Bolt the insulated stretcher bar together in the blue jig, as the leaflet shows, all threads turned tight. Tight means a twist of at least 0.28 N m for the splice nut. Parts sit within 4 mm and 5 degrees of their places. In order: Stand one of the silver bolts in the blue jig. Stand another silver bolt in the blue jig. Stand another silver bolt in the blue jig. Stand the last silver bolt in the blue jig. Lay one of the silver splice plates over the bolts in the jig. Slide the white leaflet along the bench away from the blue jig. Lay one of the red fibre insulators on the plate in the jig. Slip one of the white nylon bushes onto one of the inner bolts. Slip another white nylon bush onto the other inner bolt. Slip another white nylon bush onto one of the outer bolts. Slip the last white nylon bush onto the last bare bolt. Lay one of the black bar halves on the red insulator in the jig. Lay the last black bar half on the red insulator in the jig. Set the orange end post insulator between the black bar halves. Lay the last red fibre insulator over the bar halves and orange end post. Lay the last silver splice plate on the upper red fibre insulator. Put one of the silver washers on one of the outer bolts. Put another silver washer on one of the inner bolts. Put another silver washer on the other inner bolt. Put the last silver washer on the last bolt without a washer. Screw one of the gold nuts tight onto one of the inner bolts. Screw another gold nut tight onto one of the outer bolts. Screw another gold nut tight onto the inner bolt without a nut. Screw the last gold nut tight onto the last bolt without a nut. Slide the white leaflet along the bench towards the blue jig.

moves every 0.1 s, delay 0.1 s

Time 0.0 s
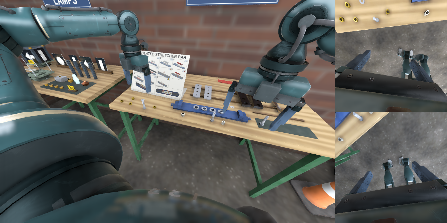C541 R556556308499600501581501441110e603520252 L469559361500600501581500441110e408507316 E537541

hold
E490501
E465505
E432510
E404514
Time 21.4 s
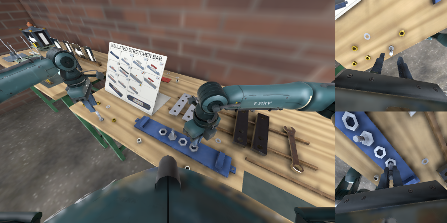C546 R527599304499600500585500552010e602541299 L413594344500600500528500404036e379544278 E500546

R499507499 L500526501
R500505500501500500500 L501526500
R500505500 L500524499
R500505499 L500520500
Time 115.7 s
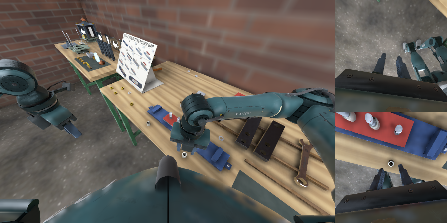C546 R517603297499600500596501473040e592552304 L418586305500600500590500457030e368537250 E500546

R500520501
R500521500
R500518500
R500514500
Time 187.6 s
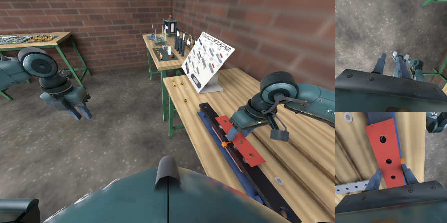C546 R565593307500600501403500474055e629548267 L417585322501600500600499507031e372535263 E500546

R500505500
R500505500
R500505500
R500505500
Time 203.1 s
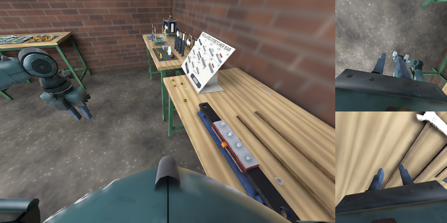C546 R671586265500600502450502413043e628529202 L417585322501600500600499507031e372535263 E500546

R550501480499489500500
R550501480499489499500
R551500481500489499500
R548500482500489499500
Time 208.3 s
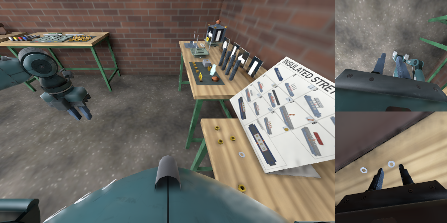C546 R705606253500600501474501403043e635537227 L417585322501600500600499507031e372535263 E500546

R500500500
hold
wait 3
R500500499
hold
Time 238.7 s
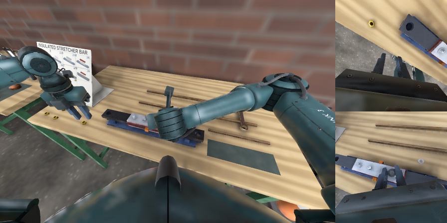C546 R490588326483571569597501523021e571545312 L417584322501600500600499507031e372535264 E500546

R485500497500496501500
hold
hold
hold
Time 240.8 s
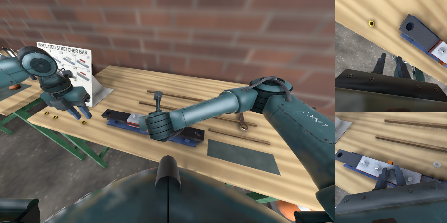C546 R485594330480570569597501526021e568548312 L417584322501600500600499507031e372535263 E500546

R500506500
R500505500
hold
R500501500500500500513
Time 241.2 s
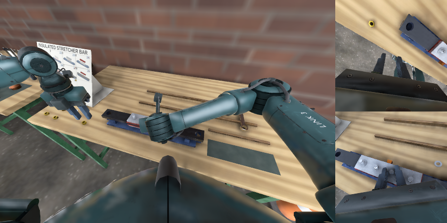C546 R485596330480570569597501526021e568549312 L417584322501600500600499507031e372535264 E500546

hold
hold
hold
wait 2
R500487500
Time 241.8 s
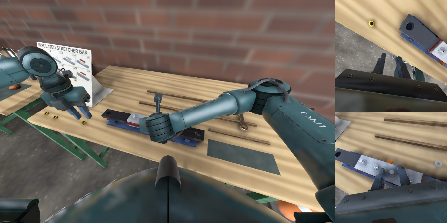C546 R485596330480570569597501526034e568549312 L417584322501600500600499507031e372535264 E500546

R500474500
R500470500
R500475500e500491500
R500485500e500496500
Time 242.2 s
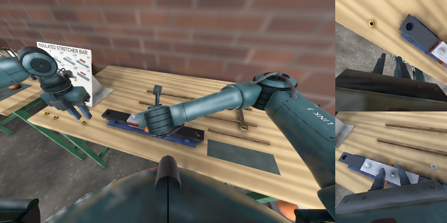C546 R485585330480570569596501526034e568544312 L417585323501600500600499507031e372535263 E500546

hold
hold
hold
hold
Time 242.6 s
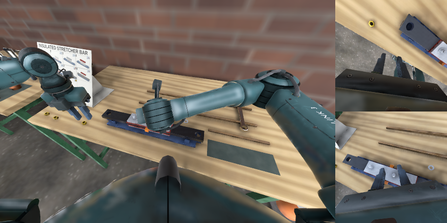C546 R485584330480570569597501526034e568543312 L417585322501600500600499507031e372535263 E500546

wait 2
R500501501
hold
R500500501
hold
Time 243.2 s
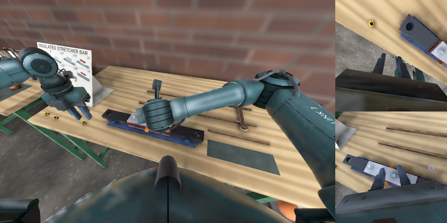C546 R485584330480570569597501526034e568543312 L417585322501600500600499507031e372535263 E500546

hold
B504501500
B516504498
B531508496
B543511495
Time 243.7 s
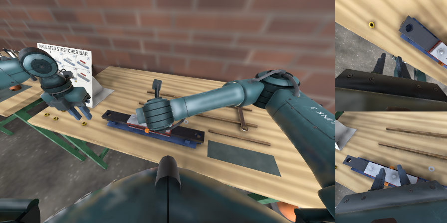C546 R484584330480570569597501526034e567543315 L417585323501600501600499507031e371535267 E500546

B547512495
B541511496
B528507497
R500499498 B511503499
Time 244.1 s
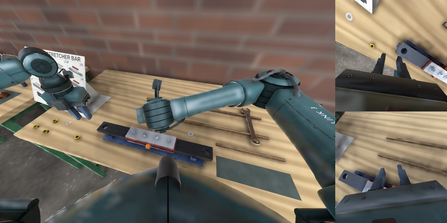C546 R485584330480570569597501526034e568543312 L417585322501600500600499507031e372535264 E500546

hold
hold
hold
hold
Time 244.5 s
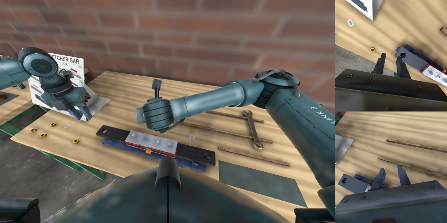C546 R484584330480570569597501526034e568543312 L417585323501600500600499507031e372535264 E500546

hold
hold
L489504503500500500512
L478508506
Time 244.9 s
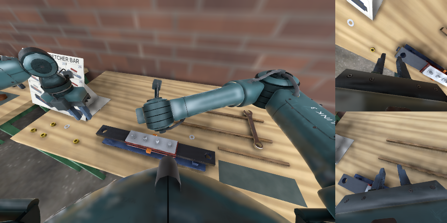C546 R484584330480570569597501526034e568543312 L415585323501600501600499507033e371535263 E500546

L467512508
L459514510
L456515511
L456515511
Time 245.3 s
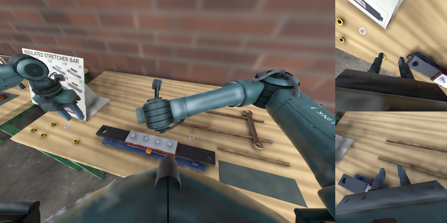C546 R484584330480570569597501526034e568543312 L397592327501600500600499507043e370537258 E500546

L457515511
L456516511
L460519510
L465521509
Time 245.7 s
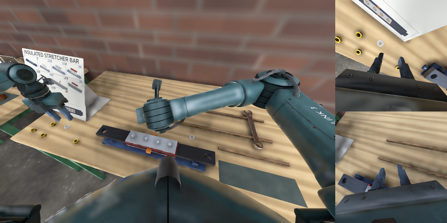C546 R485584330480570569597501526034e568543312 L378600331501600500600499507043e369539257 E500546

L477521506
L489518503
L496511501
hold
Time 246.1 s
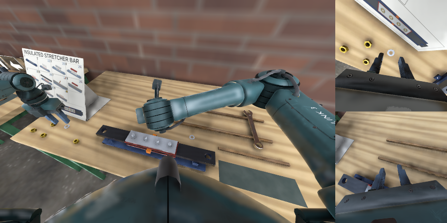C546 R485584330480570569597501526034e568543312 L373606333500600501600500507043e370541259 E500546

hold
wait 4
L501501500
hold
hold
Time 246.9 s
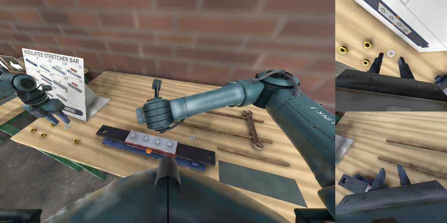C546 R484584330480570569597501526034e568543312 L373606332500600501600500507043e370541258 E500546

hold
L500509500499500500500e500497503
L500517500
L500518501
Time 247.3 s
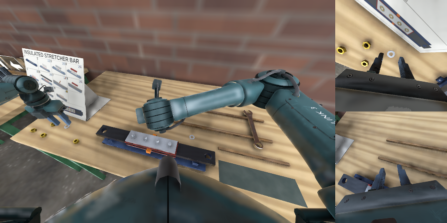C546 R484584330480570569597501526034e568543312 L374611333500600500600500507043e370540260 E500546

L500516500
L500509500
hold
hold
L500502500500500500460
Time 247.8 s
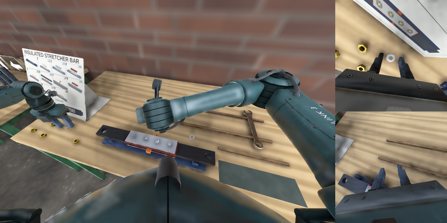C546 R484584330480570569597501526034e568543312 L373614333500600500600500507042e370541260 E500546

L500502500500500500460
L499502499499500500463
hold
hold
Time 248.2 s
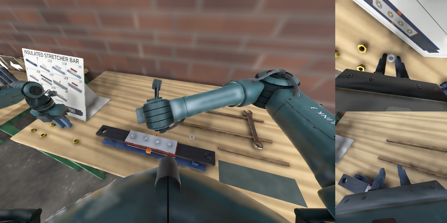C546 R484584330480570569597501526034e568543312 L373614333500600500600500507023e370541261 E500546

L500502500
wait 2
R508503498496500499508 L500490500
R517507496491500498500 L500477499
R527510493486500497500 L504466499
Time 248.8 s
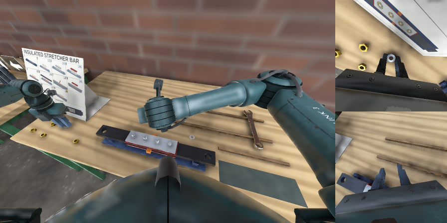C546 R488585329482574564597501526042e572543311 L374609332500600499600500507023e370540260 E500546

R532512491484500496500 L509464498
R534513491483500495500 L520467496
R534514491482500495500 L531473494
R534513490482500495500 L541483492
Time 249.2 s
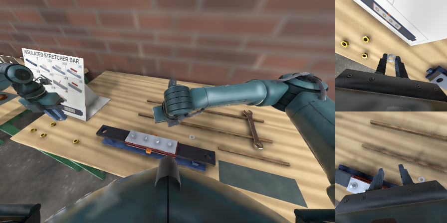C546 R502591325487589544597501526042e585544308 L382595331500600500600500507023e370538258 E500546

R534512490482500495500 L547492491
R534512491483500495500 L550498490
R534512491483500495500 L551499490500500499500e504497509
R535515490482500495500 L552499490e505496513
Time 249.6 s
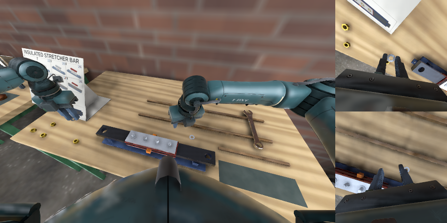C546 R519597321495599516597501526042e596545303 L406593327500600500600500507023e370538261 E500546

R532518491484500496500 L551499490e507496517
R522520493489500497500 L550499490
R512520496494500498500 L550498490
R505513499497500499500 L551499490
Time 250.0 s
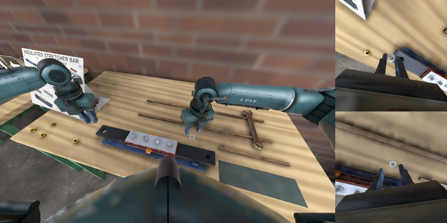C546 R527604318498600501597501526042e601548299 L426592323500600499600500507023e374536270 E500546

L550499490
L550499490
L551499490
L552499490e528496534
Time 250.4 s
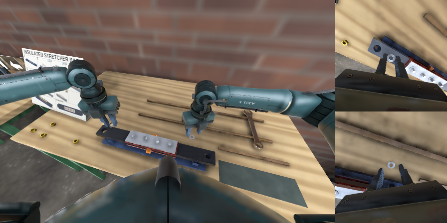C546 R528605319499600500597501526042e601549299 L449592319500600499600500507023e383536284 E500546

L550499490e532494533
L550498490
L547499491
L539499492
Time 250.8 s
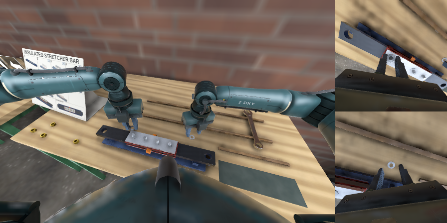C546 R528606319499600501597501526042e601549299 L470591315500600499600500507023e398534297 E500546

L528499494
L514499498
L504500500
hold
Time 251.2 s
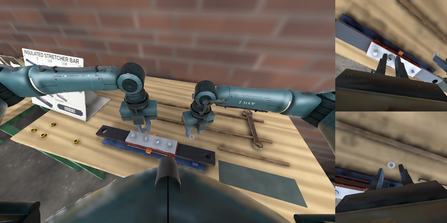C546 R528605319499600501597501526042e601549299 L478591314501600499600499508023e404534302 E500546

hold
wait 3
R500500499
hold
hold
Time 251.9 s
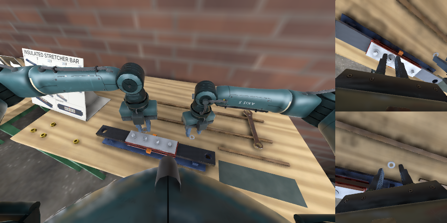C546 R528605318499600501597501526042e601549299 L478591314501600499600499507023e404534302 E500546

hold
L500503492
L501506484501500500500
L501506486
R500501500 L501504491
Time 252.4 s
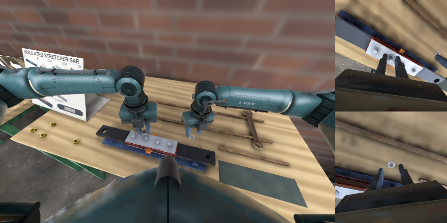C546 R528605318499600501597501526042e601549299 L478593310501600500600499507023e404535301 E500546

R501509500 L500504496
R501517499 L500505499
R501519500 L500505500
R500516500500500499500 L500505500
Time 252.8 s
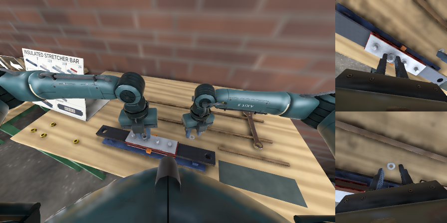C546 R528611318499600500597501526042e601552298 L478595308501600500600499507023e404536301 E500546

R499509500 L500505500
L500505500
hold
hold
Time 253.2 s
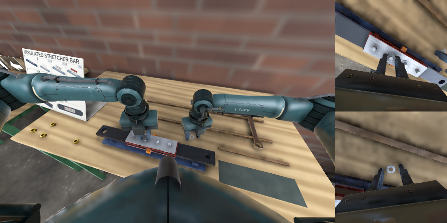C546 R528613318499600501597501526042e601553299 L478597308500600500600500507023e404537302 E500546

R500502500500500500460
R500502500500500500460
hold
hold
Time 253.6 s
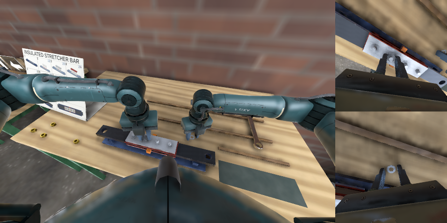C546 R528613318499600500597501526025e601553299 L478597308501600500600499507023e404537302 E500546

hold
hold
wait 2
L500503500
L500506500e500499500
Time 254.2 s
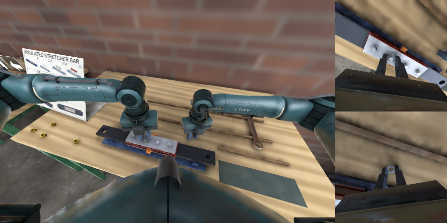C546 R528613318499600501597501526021e601553299 L478597308501600500600499507023e404538302 E500546

L500506500
L500503501
L500502500
L500501500500500501513
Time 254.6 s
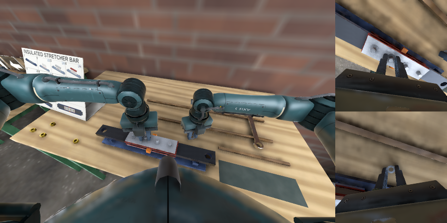C546 R528612318499600501597501526021e601552299 L478598308501600500600499507021e404537302 E500546

hold
hold
hold
hold
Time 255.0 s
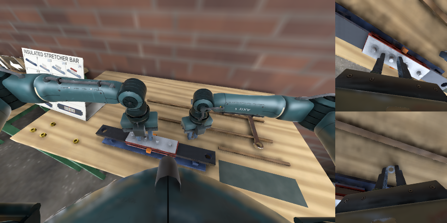C546 R528612318499600501597501526021e601552299 L478598308500600500600500507034e404537302 E500546

hold
R501490500 L501488500500500500504
R500477499 L499474501
R494467497 L489467502500499500500
R487465494 L476470503
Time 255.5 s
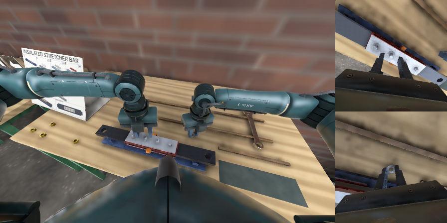C546 R526602317499600501597501526021e600549299 L475587309500600500600500508038e402533300 E500546

R473470488 L461484505500498500500
R461479483 L451499507500497500500
R455483480 L445506508500497500500e459506461
R456485481 L445507508500498500500e464503459
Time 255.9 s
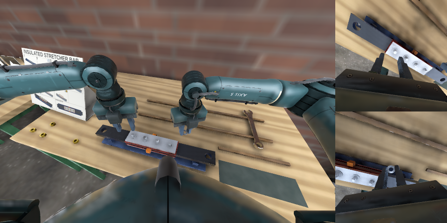C546 R510593310500600500597500526021e588545307 L454587311501600500599499512038e386533286 E500546

R464489484 L446507507500497500500
R475493489 L446506508500497500500
R488496494 L447506508500497501500
L447506508500497501500
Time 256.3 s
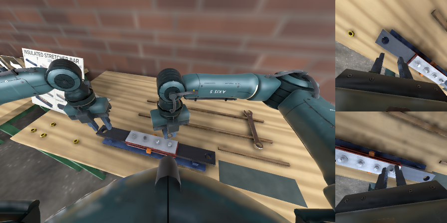C546 R501590305500600500597500526021e576543311 L430590314501600500599499516038e374536268 E500546

R500500500 L446506508500497501500
L446506508500497500500
L446506508500497500500
L447506508500497501500
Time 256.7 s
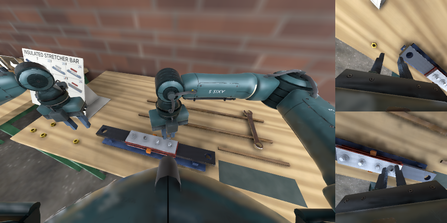C546 R501590305499600500597501526021e576543311 L409592317501600500598499520038e368538254 E500546

L447506508500497501500
L446506508
L446506508500498500500
L447506507500497500500
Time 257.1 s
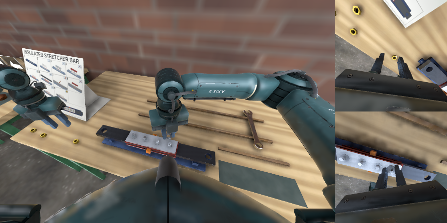C546 R501590305499600500597501526021e576543311 L382595320501600500597499524038e367539248 E500546

L446506507500497501500
L447506508501497501500
L448506509501497500500
L447506509500497500500e502498512
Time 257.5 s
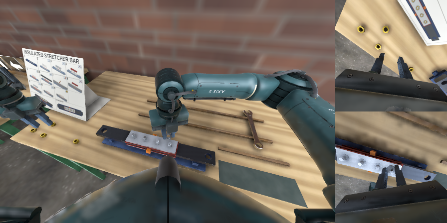C546 R501590305499600500597501526021e576543311 L361597323501600500596499528038e367539248 E500546

Re500498501 L449508508500497501500e504498517
L452510508500498501500
L463513506500498501500
L478514504
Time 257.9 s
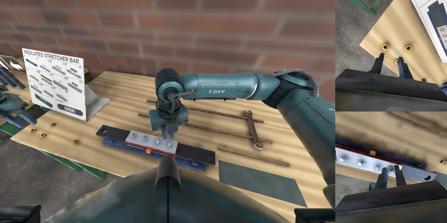C546 R501590305499600500597501526021e576542311 L340603325501600500595500532038e369540256 E500546

L490509503
L498503501
hold
hold
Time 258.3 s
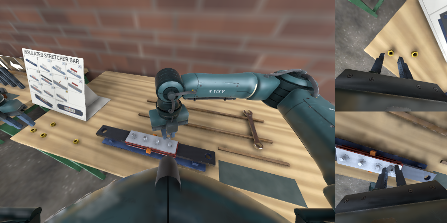C546 R501590306499600500597501526021e576542311 L338604325500600500595500532038e370540258 E500546

hold
R502503493
R504506486
R503506487 L500500500
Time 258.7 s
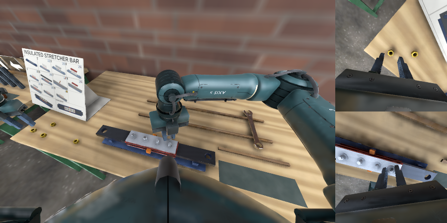C546 R502592303499600500597501526021e577543310 L338604325500600500595500532038e370540258 E500546

R502504491 L500502500
R501504496 L500510500
R500504499 L500518500
R499505500 L500521500
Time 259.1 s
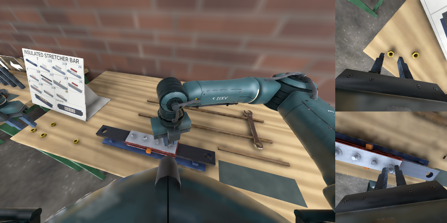C546 R502594300499600500597501526021e577544310 L338608325500600500595500532038e370541259 E500546

R499505500 L500519500501499500500
R500505500 L500510500
R500505500500500501500
L500500500
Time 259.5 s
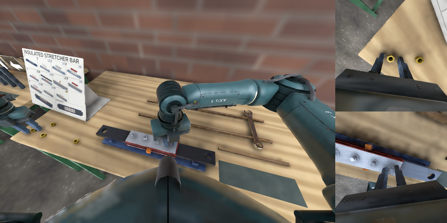C546 R502596300499600500597501526021e577546310 L338613325500600501594500533038e370543259 E500546

hold
R500500500
L500500500500500500462
hold
hold
